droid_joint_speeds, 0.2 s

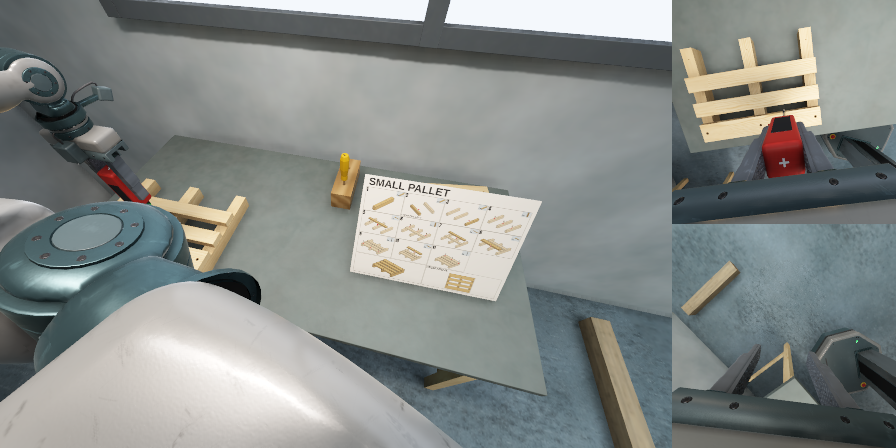R joints 109 89 -108 117 -89 91 -39, 423 -542 278, 0 0 -100, -91 40 0, 76. L joints 73 129 -85 118 96 -78 12, 156 687 277, 0 -1 -100, 39 -92 1, 42. Torso joints 773. Base. Head 37 54. Camera 110 45 729, 47 36 -81, 61 -80 0

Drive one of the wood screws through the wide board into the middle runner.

[0.01, 0.00, 0.01, 0.00, 0.01, 0.01, 0.00, 0.40, 0.06, 0.23, -0.14, -0.40, 0.08, 0.00, -0.65, 0.75, -0.004, 0.000, 0.000, 0.00, 0.00, 0.00]
